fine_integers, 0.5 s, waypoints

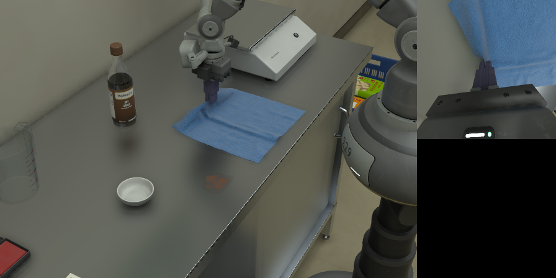R 419 -346 52, 1 0 -100, -70 71 -1, 2. Camera 733 973 925, -18 -78 -60, -97 23 -1
41866,-34565,5206,-11903,29031,-98,192

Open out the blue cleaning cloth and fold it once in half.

31568,-24119,5119,-11895,29052,-50,76
